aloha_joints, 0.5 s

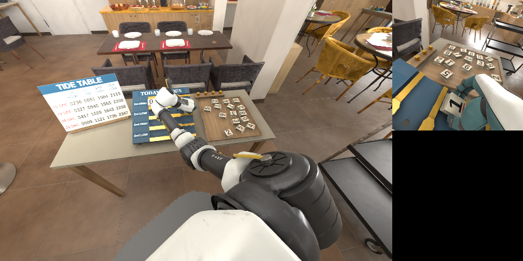R joints 41 6 58 -39 -95 122, 572 -417 109, 36 -21 -91, -52 -85 -1, 34, tips 15 22 124, 24 71 125, 6 72 125, -10 42 56, -22 42 51. Torso joints 359. Base. Head -40 50. Camera 65 -53 674, 47 -41 -78, -64 -77 2
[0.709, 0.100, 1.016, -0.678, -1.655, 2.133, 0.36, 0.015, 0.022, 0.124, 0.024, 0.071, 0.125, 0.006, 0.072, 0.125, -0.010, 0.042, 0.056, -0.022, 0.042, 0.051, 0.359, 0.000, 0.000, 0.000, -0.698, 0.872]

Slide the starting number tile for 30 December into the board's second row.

[0.819, 0.061, 0.836, -0.675, -1.664, 2.146, 0.21, 0.016, 0.044, 0.118, 0.023, 0.059, 0.122, 0.006, 0.060, 0.122, -0.010, 0.042, 0.056, -0.021, 0.041, 0.052, 0.359, 0.000, 0.000, 0.000, -0.695, 0.870]
